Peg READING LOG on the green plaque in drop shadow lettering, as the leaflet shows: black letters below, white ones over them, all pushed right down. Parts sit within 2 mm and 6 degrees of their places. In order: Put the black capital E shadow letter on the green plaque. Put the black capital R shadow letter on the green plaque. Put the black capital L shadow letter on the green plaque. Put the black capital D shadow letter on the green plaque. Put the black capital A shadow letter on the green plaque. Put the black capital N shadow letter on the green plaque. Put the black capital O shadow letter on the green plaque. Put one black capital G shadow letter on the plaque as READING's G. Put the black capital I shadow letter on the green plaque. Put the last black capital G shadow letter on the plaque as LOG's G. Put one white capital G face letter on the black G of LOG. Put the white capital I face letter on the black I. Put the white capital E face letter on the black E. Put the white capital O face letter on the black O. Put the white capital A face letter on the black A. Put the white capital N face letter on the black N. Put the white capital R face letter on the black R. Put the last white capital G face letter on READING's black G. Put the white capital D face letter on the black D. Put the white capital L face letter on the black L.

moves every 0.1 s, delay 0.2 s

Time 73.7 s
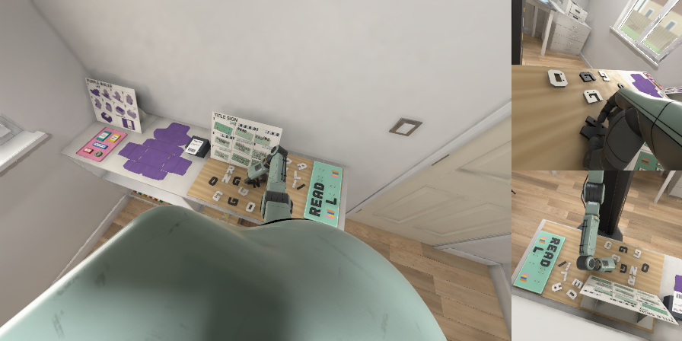C558 R499731369500600498402499481020t523530629i523583631m508554576r487552568e516645301 E541558

R500494499t500498500i500502500
R500490499t499496500i499504500m500499505r500498504
R500484500501500500500m500500507r500499506
R500477500m500500507r500499506
R500476499501500500500t500499500i500501500m500500507r500499506
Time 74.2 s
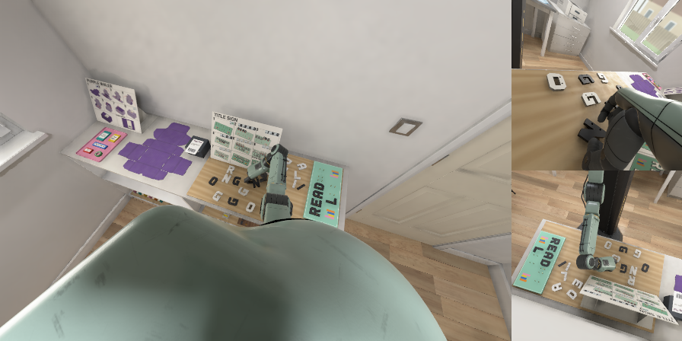C558 R499726369500600499402500481025t522526629i522587631m508553580r487550571e516647298 E541558

R500480500501503500500m500499506r500498505
R500489501500518500500m500499505r500498505
R500497500499533500500
R501500499500540500500
R500500499501542500500m500500501
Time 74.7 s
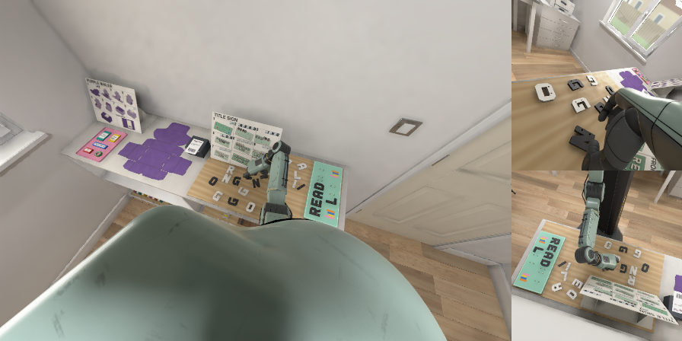C558 R499717369500600499401500515026t522525629i522588631m508553589r487548580e515653288 E541558

R500500499501541500500
R500500500500538500500
R499501500500535500500
R499501500501533500500
R500501500501531500500
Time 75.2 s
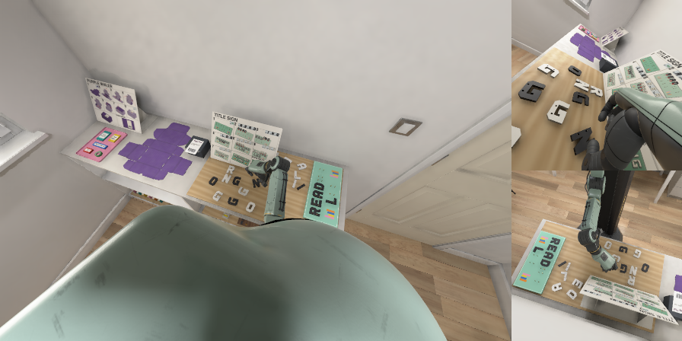C558 R499717369500600499432501573026t522525629i522588631m508553590r487548580e510662266 E541558

R500500500501529500500
R500500500501527499500
R500501500501527499500
R500501500501527499500
R500500500500526499500
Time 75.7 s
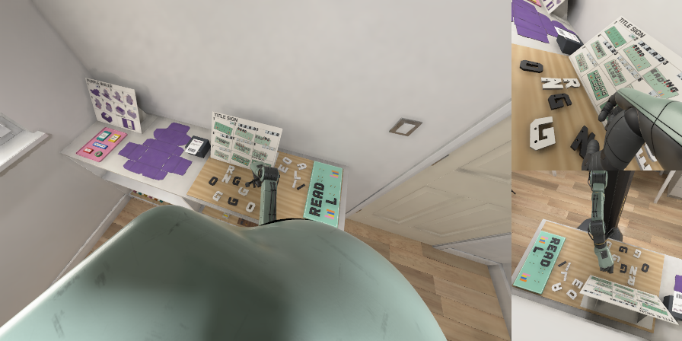C558 R499717369499600500481500598026t522525629i522588631m508553590r487548580e507664255 E541558

R500500500500526499500
R500500500500526500500
R499500500500527500500
R499500501500527499500
R500501501500527499500
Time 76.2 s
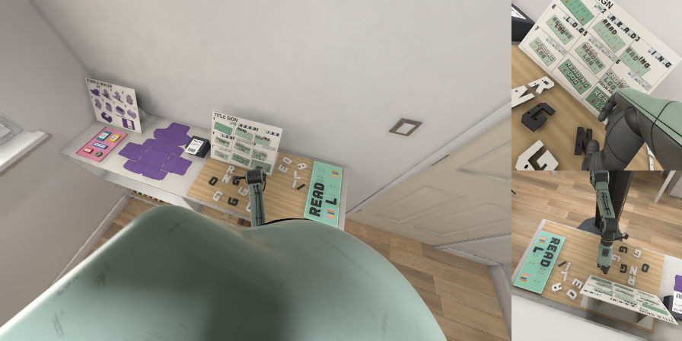C558 R499717369499600500532500595026t522525629i522588631m508553590r487548580e505664254 E541558

R500501500500529500500
R500500500499532500500
R500500500499533500500
R499500501499535499500
R499500500499538499500
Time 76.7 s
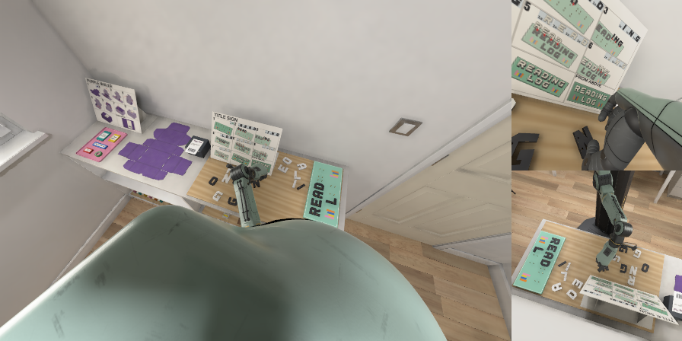C558 R499718369499600501583500556026t522525629i522588631m508553590r487548580e501663263 E541558

R500503499499534500500
R500514497499520500500
R500523496499507500500
R500527497
R500524499
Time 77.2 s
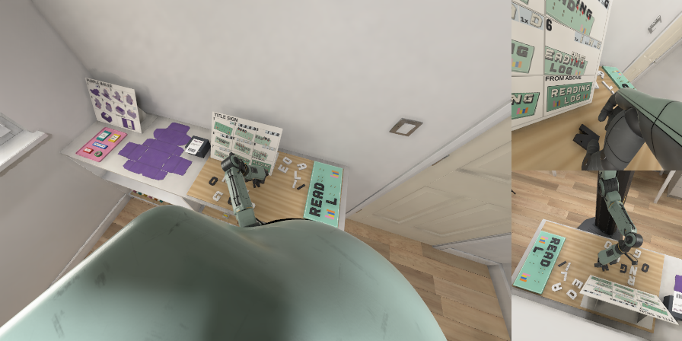C558 R499723368500600500598500519026t522525629i522588631m508553590r487548580e496658276 E541558

R500516500
R500508500
hold
hold
hold
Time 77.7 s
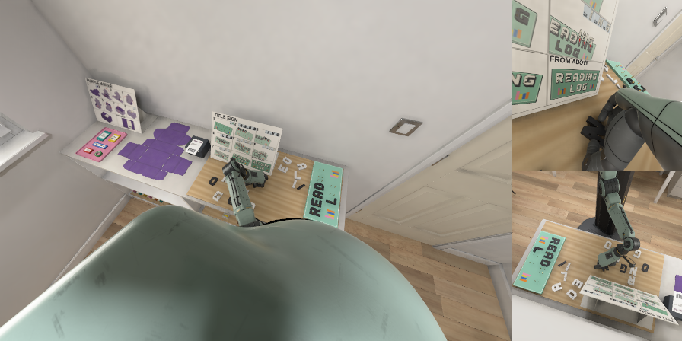C558 R499731368500600500598500519026t522525629i522588631m508553590r487548580e495658277 E541558

hold
R500501500
hold
hold
hold
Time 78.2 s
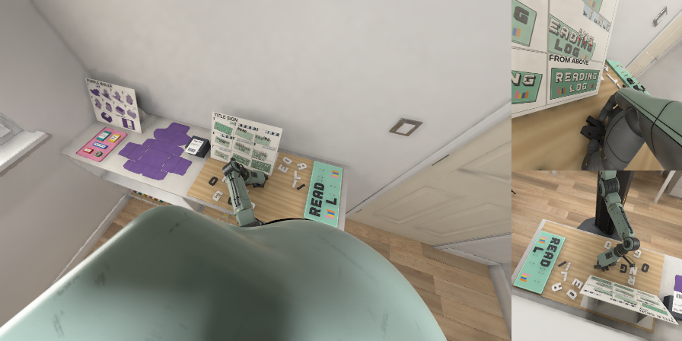C558 R499731368500600500598500519026t522525629i522588631m508553590r487548580e495658277 E541558

Rt500503500i500497500
Rt500506500i501493500
Rt500510500
Rt500507500i501495500
Rt500498499i500498499
Rt501501498i501494497m500500498r500500498
Rt501504497i501491496m500499496r500500496
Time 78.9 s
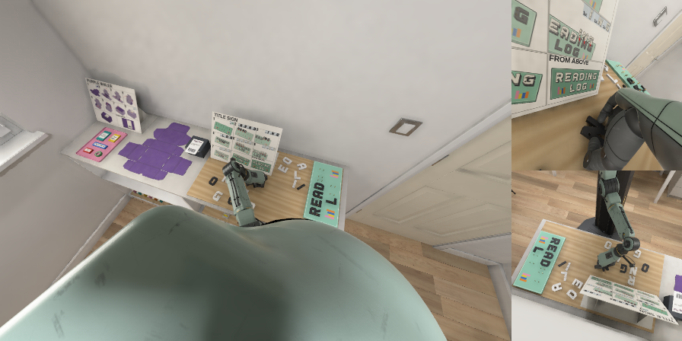C558 R499731368500600500598500519019t522530630i523583631m508553590r487548580e495658277 E541558

Rt501508497
R500498500t500509497i501491497m500500496r500500496
R500495500m500500496r500500497
R501488500m500500496r500500497
R503478500m500500496r500501497
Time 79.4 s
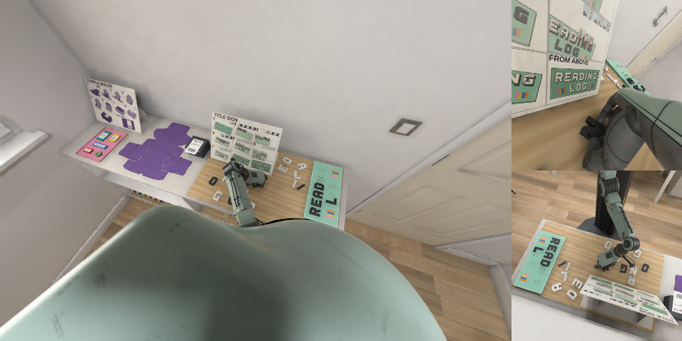C558 R499731368500600500598500519019t523529629i523582630m508552585r487548575e495658276 E541558

R511473502500497500500
R528476504499491500500m500500496r500501497
R543483505499487500500
R551491506500485500500m500501497r500501497
R552497506501484500500
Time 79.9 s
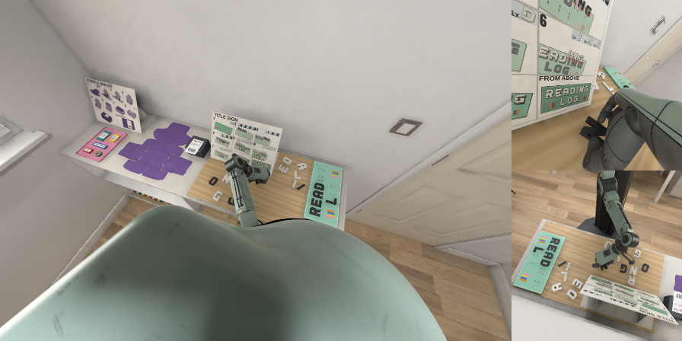C558 R508719369500600499596501528019t523529629i523582630m508552579r487549570e501660272 E541558

R552500506501484499500
R552500506501485499500m500501499r500502499
R552500507501485500500
R552501507501484500500
R553501506501484499500
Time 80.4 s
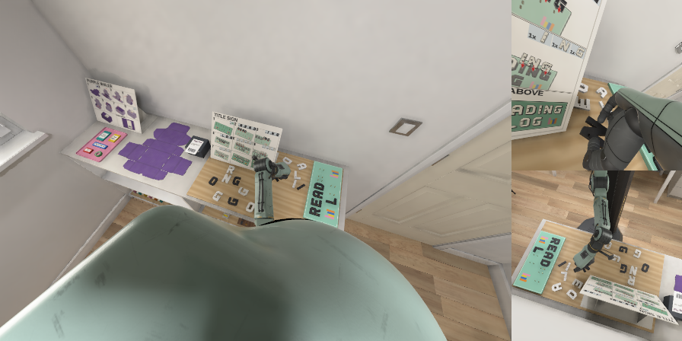C558 R537717372499600499584501555020t523529629i523582631m508554576r487551568e509662267 E541558

R552500506501485499500
R552500507501485500500
R552500507501484500500
R552500507501484499500
R553500507501484499500
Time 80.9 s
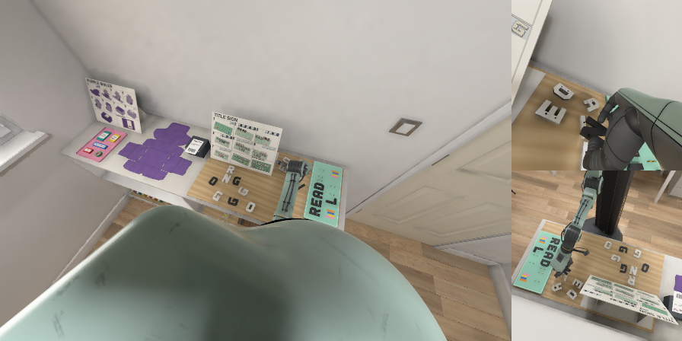C558 R566718376499600499563501578020t523529629i523582631m508554576r487552567e520660271 E541558

R553501507501485500500
R549503506501486501500
R541506505501488501500
R530509504501491501500
R514511502
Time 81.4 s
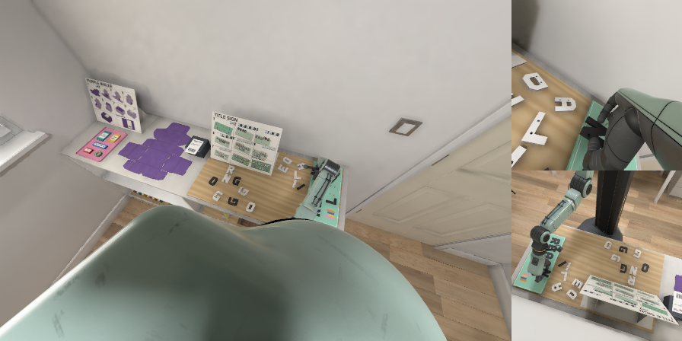C558 R594719379499600499538501593020t522529629i523582631m508554576r487552567e538651282 E541558

R503509500501499501500
R498505500
hold
hold
hold
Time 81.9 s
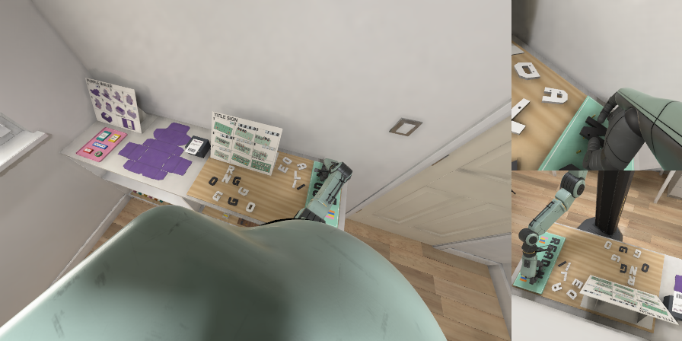C558 R599723380497600500532500595020t522529629i523582631m508554576r487552567e542648284 E541558

hold
hold
hold
R500501500500501501500
hold
R502502501
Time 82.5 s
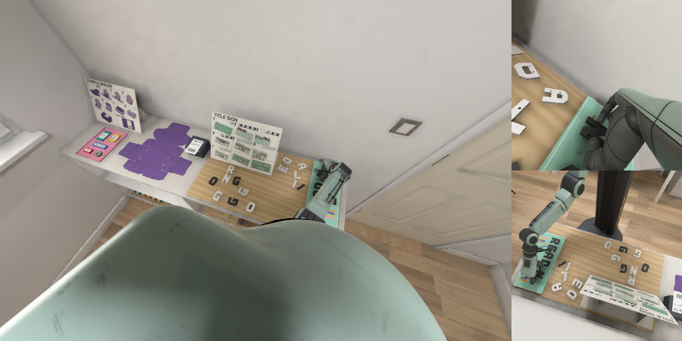C558 R599723380497600500533501594020t522529629i523582631m508554576r487552567e542648284 E541558

R502503501
R501503500
R500503500
hold
hold
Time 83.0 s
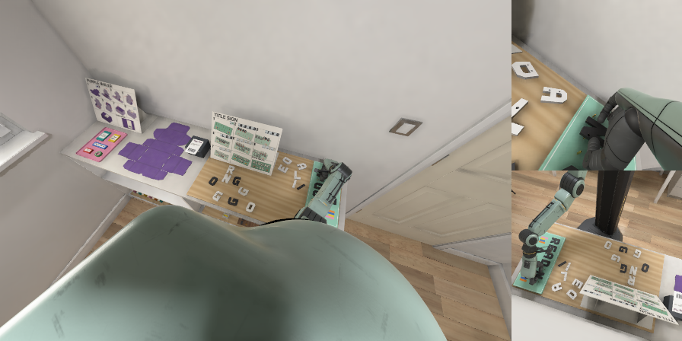C558 R600725380497600500533501594020t522529629i523582631m508554576r487552567e543648285 E541558

hold
R499504500500500501500
R500507499500500502500
R500506499
R500504500
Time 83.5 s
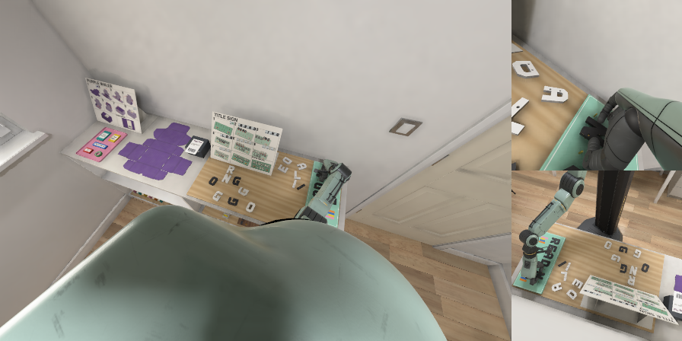C558 R600726380495600500533501594020t522529629i523582631m508554576r487552567e544647286 E541558

R500502500
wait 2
Rt500504499i501495499
R500499500t499500500i500499500
R500498500t500499500i500501500
R500497500
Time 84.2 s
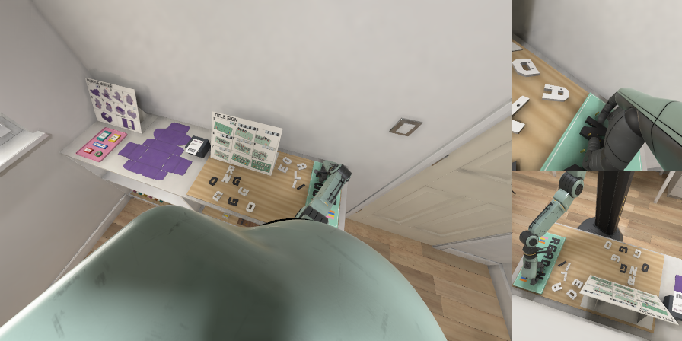C558 R600727380495600500533501594020t523529629i523582631m508554576r487552567e544647286 E541558

R500493500t501498500i500502500
R498488500500500498500t500496500i499505500m500499505r500498504
R490482499500497497500m500500507r500497507
R478480498500493497500m500500507r500497508
R464484497499488498500m500500507r500499507
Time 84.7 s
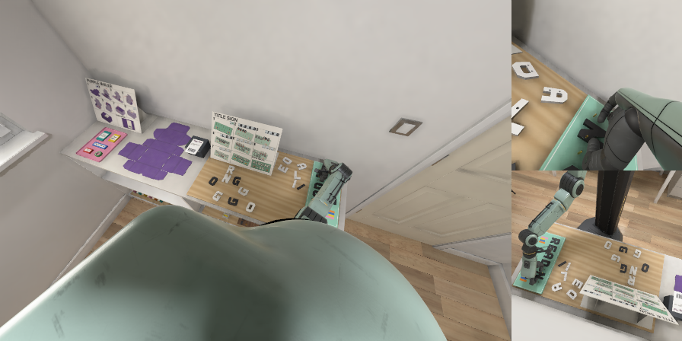C558 R599723380497600501533501595024t523526629i522586631m508553579r487551570e541649283 E541558

R453490495499484499500m500499506r500499505
R449494494500482500500m500499505
R448497494500482500500r500500502
R447498495500482501500
R448498495500482501500
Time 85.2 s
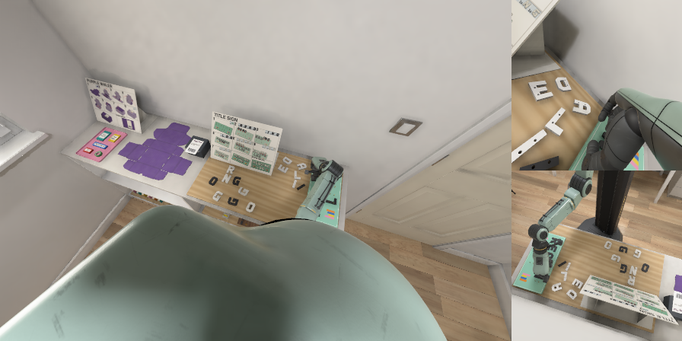C558 R577716377501600500507500600026t522524629i522588631m508552589r487548579e529657275 E541558

R448498495499482501500
R447498495499483501500
R447498495500483502500
R447499495500484502500
R447499496500485501500
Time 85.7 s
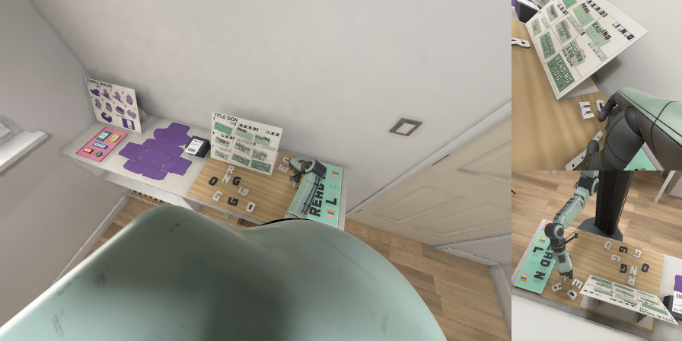C558 R548715375501600500474500597026t522524629i522588631m508552589r487549579e520660269 E541558

R447500497500486501500
R447501498499488501500
R448501498499489501500
R448501499500490501500
R448502500500491501500
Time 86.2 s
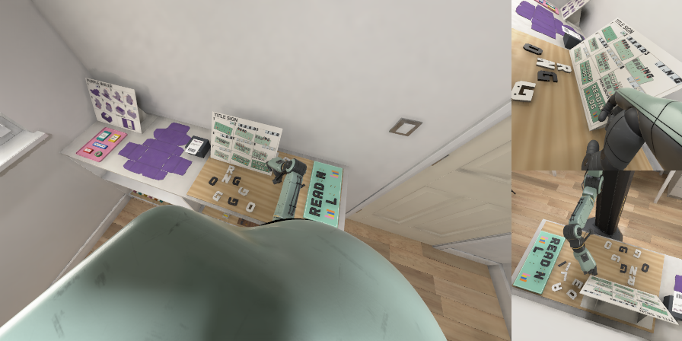C558 R519715373501600500450501586026t522524629i522588631m508552589r487549579e513662267 E541558

R448502499500491501500
R448502499500491501500
R448502499500491501500
R448502500500491501500
R448502500500491501500
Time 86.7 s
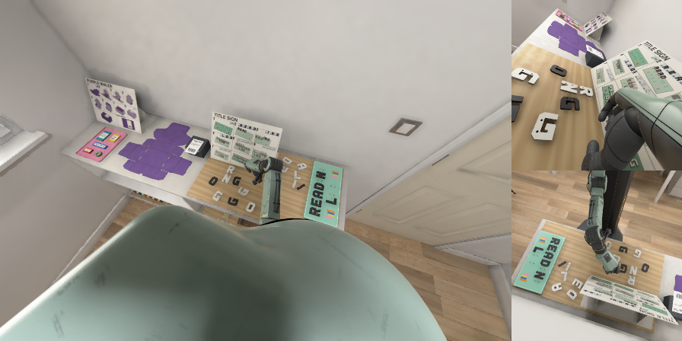C558 R490716373501600499435501576026t522524629i522588631m508552589r487549579e507662268 E541558

R448501500501491501500
R448501500501491501500
R448502501500490501500
R448502502500490501500
R449505501500491501500
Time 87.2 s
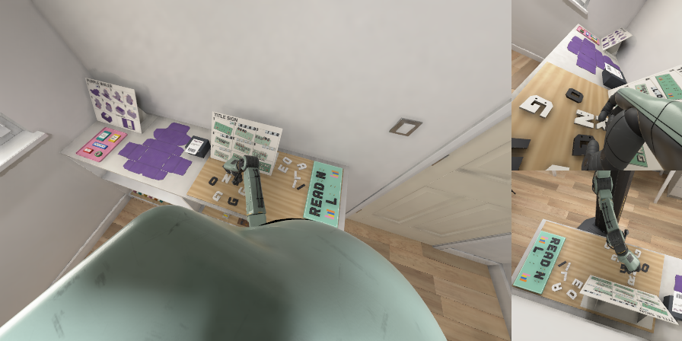C558 R458717373501600500421501562026t522524629i522588631m508552589r487549579e500660274 E541558

R452512501500491501500
R457519501500492501500
R474525501501495501500
R491527500
R499520500
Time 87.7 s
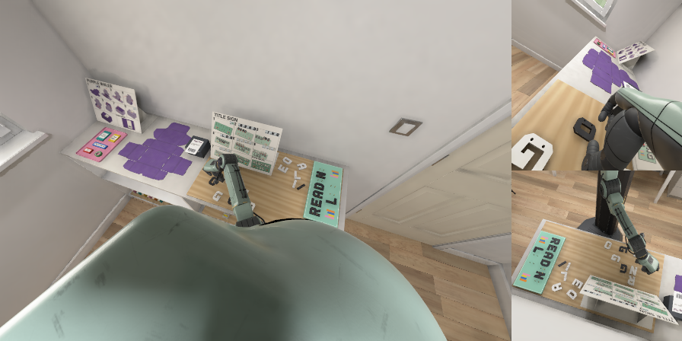C558 R435723373501600499413501550026t522524629i522588631m508552589r487549580e492655283 E541558

R501510500
R501504500500500501500
hold
R500500501
hold
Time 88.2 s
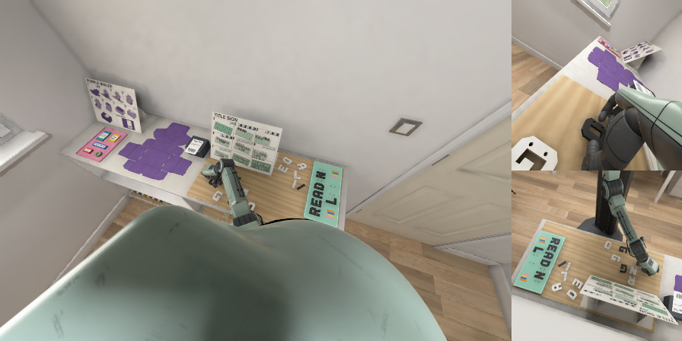C558 R434731373500600500413500549026t522524629i522588631m508552589r487549580e491655284 E541558

hold
Rt500502500i500498500
Rt500506500i501494500
R500501500t500509500
Rt500509500i501495500
Rt500497499i500499499
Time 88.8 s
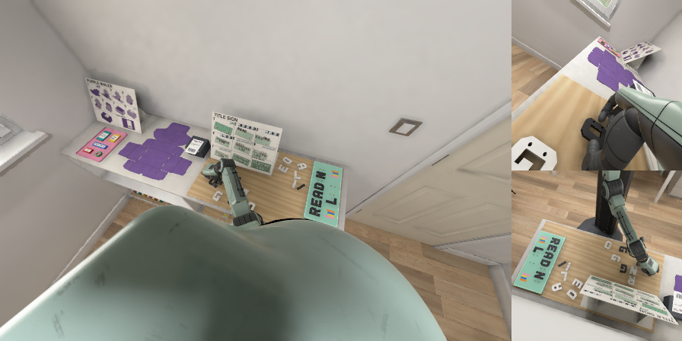C558 R434731373500600500413500549021t522528629i523584631m508552589r487549580e491655284 E541558

Rt500500498i500495498m500500499r500500499
Rt501503497i501492497m500500496r500500496
Ri501495498
Rt500507498i501493498m500500496r500500496
Rt500507498m500500496r500500497
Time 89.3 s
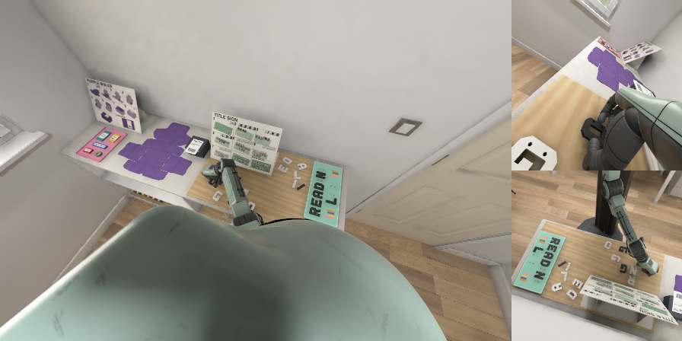C558 R434731373500600500413500549019t523528629i523582630m508552587r487549577e491655284 E541558

R500499500i501491497m500500496r500500497
R500496500t500508497m500500496r500501497
R500491500t500509497i502490497m500500496r500501497
R502481500
R507473499500498500500m500501497r500501497
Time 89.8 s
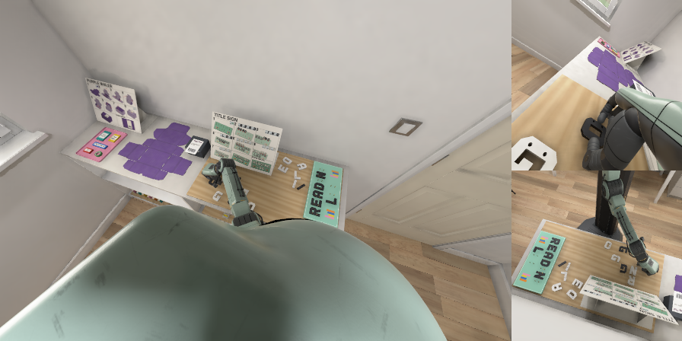C558 R434730373500600500413500549019t523529629i523582630m508552581r487549572e492655283 E541558

R522474497500494500500
R539481495500490500500
R549489495499488500500m500501498r500501498
R552495495499487500500
R553499495499487500500
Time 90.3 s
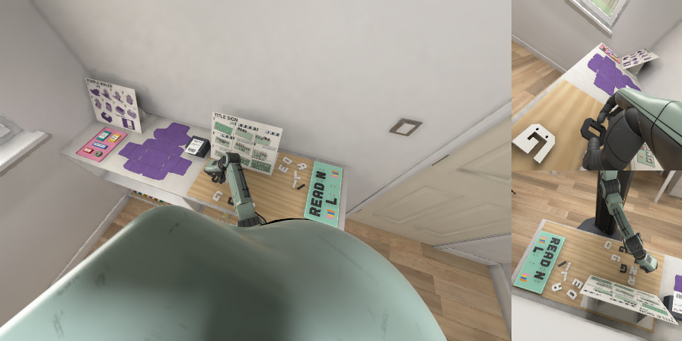C558 R446718372500600501408499540020t523529629i523582631m508554577r487551569e498657281 E541558

R553501494499487500500
R552501494499486499500
R553500494499486499500
R553500495499487499500
R553501495499487499500
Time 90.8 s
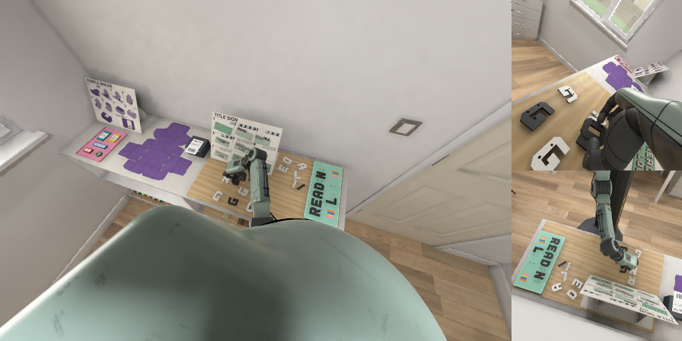C558 R475718368499600501401499515020t523529629i523582631m508554575r487551567e508656283 E541558

R552501494499486499500
R552504494499486499500
R550511495498487499500
R543519496498489499500
R526525498498493499500
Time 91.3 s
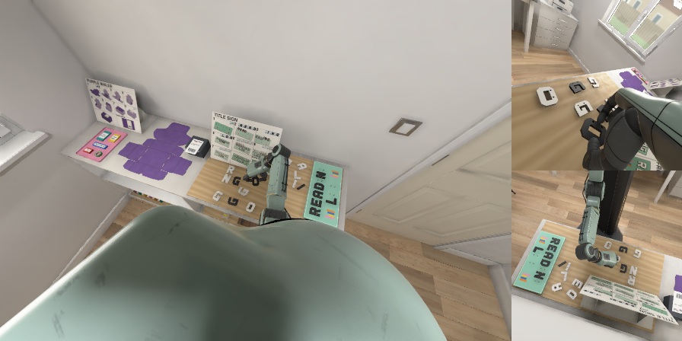C558 R504719365500600500400500490020t523529629i523582631m508554575r487551567e518652291 E541558

R510527499
R502519499499500499500
R500509500
R500503500
hold
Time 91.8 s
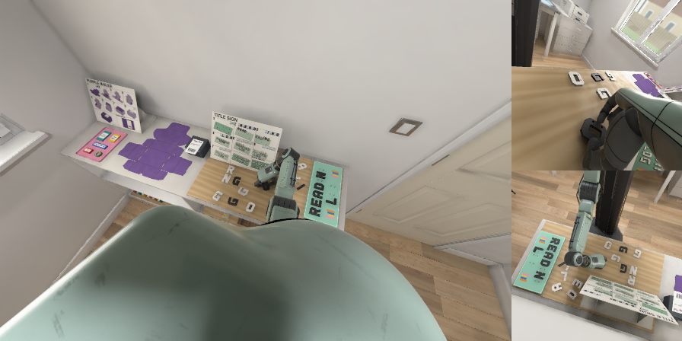C558 R513731364500600497402500482020t523529629i523582631m508554575r487551567e522647297 E541558

hold
hold
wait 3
Rt500505498i500495498
R500499500t500499500i500499500
R500498500i500501500
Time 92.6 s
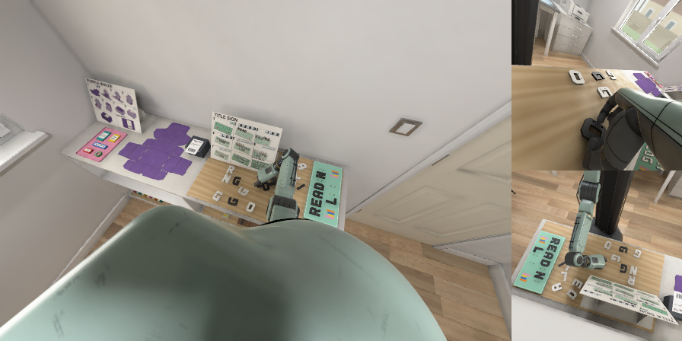C558 R513731364500600498402500482020t523529629i523582631m508554575r487551567e521647297 E541558

R500497500
R500495500t500499500i500502500
R500491500t499496500i499505500m500499506r500498505
R500483500501500500500i499506499m500497509r500499506
R500477499t500498499i499504499m500499510r500500508
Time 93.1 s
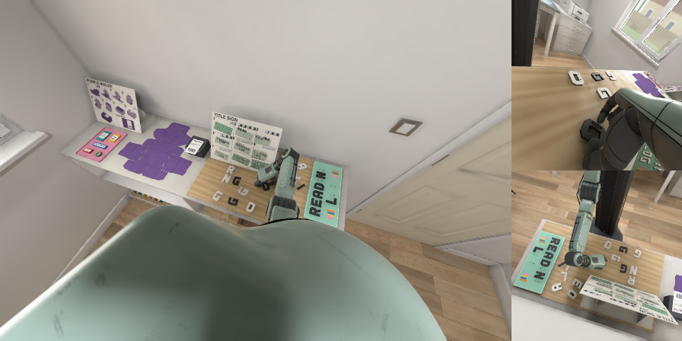C558 R513729364500600498402500482022t523527629i523583631m508554575r487551567e521648296 E541558

R500476499501500500500m500500507r500499507
R500480500501502501500m500501505r500499506
R500489500500516501500r500498504
R500497500500532500500m500500502
R500500499500541500500
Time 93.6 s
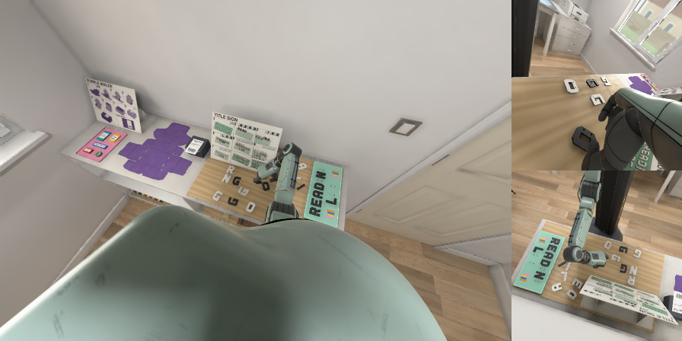C558 R513718364500600500401500487026t522525629i522588630m508553588r487549578e520652290 E541558

R500500499500544500500
R500500500500543500500
R500501500501541500500
R500501500501539500500
R500500500501535500500
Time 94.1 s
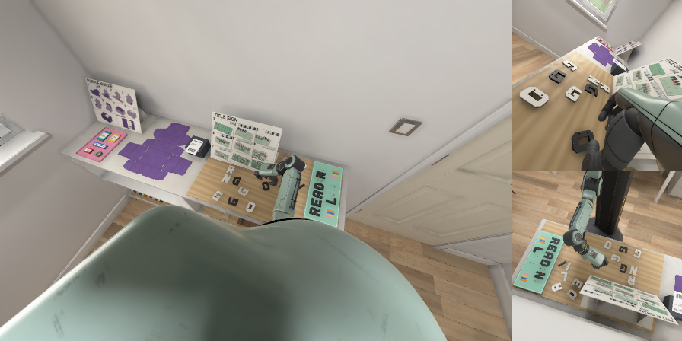C558 R513717364500600499420500560026t522525629i522588630m508553589r487548580e514662267 E541558

R500500500501532499500
R499500500501531499500
R500500500501530499500
R500501500501528499500
R500501501501526500500
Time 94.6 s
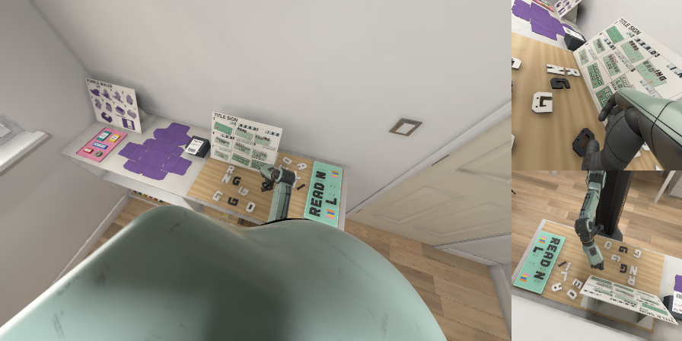C558 R513717364499600499472500596026t522525629i522588630m508553589r487548580e509665252 E541558

R500500501500526500500
R499500500500526499500
R499500500500526499500
R500500500500526499500
R500500500500526499500
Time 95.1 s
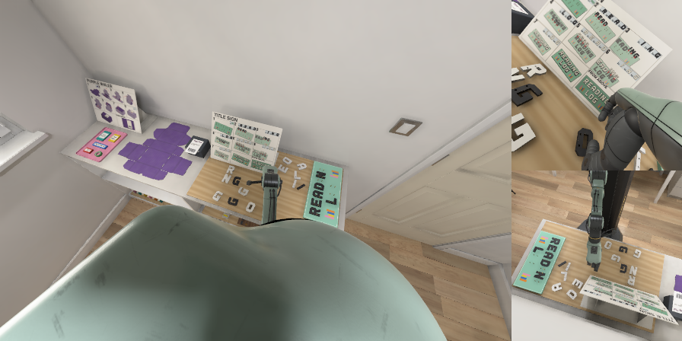C558 R513718364499600500523500597026t522525629i522588630m508553589r487548580e507665248 E541558

R500500500500526500500
R500500501500528500500
R500500501499531500500
R499500500499532500500
R499501500499534499500
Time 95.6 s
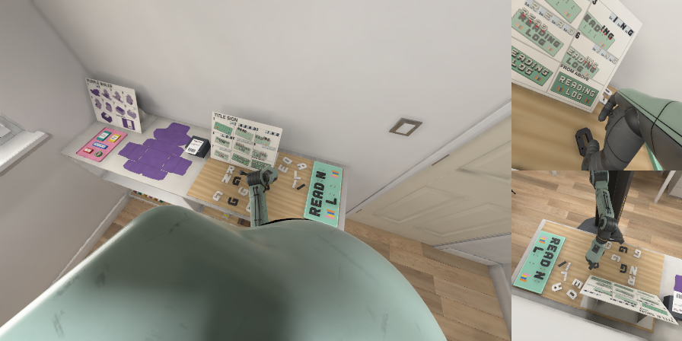C558 R513718364499600500574500568026t522525629i522588630m508553589r487548580e505664255 E541558

R500501500499537499500
R500507498499528500500
R501517495499513500500
R502525495499504500500
R501528497
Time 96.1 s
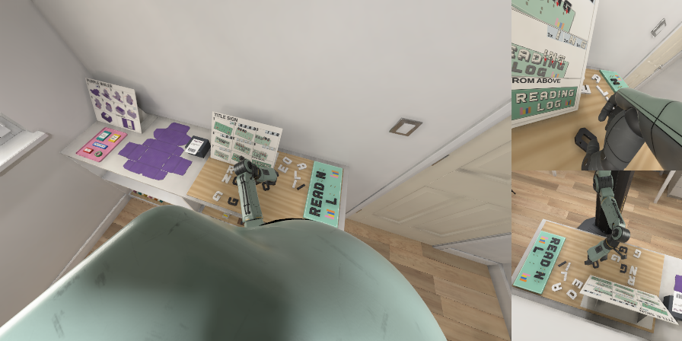C558 R514720363500600500597500523026t522525629i522588630m508553589r487548580e502662267 E541558

R500522499
R499513500
R499505501
hold
hold
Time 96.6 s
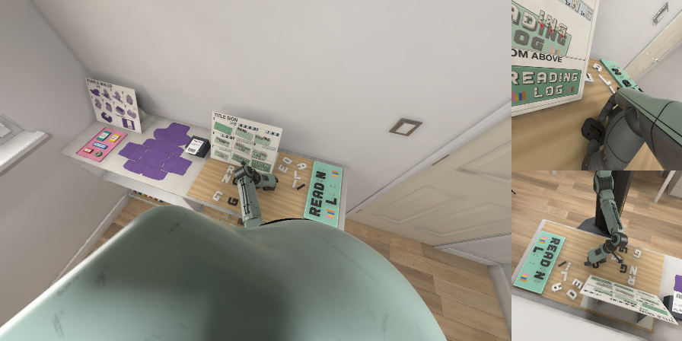C558 R514731362500600500598500521026t522525629i522588630m508553589r487548580e501661268 E541558

hold
hold
R501500500t500501500
R502500499t500504500i501496500
R502500499t500508500i501493500
